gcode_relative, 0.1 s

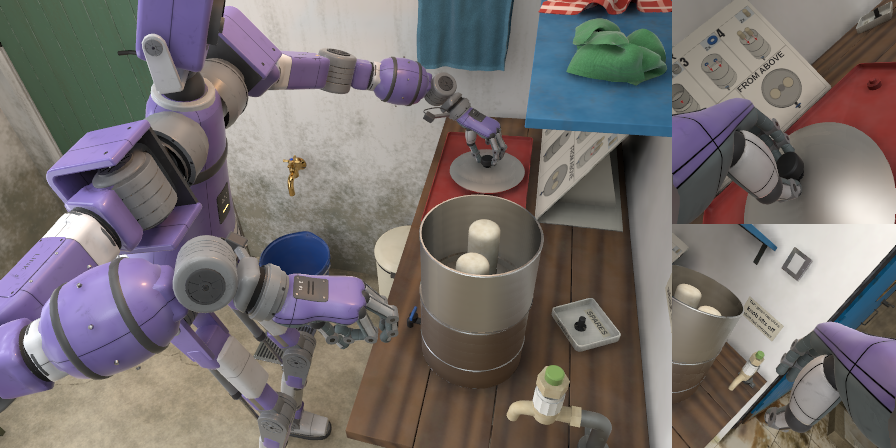R 399 -317 351, 30 8 -95, 92 24 31, 42, tips 15 19 124, 23 75 126, 6 75 126, -10 40 66. L 534 502 51, 22 -8 -97, -91 34 -24, 28, tips 15 -23 125, 24 -67 126, 6 -65 126, -10 -40 65. Base. Camera 538 -721 921, -26 70 -66, 96 25 -12

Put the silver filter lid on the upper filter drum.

T1 G91 G1 X0.0 Y0.0 Z0.0 A0.0 B0.0 C0.0 S41.9
T2 G91 G1 X0.2 Y-0.2 Z0.4 A0.0 B0.0 C0.0 S10.1
T2 M100 (thumb) 2.0 -12.5 -7.4
T2 M100 (index) -0.2 7.1 -2.7
T2 M100 (middle) -0.3 6.2 -2.7
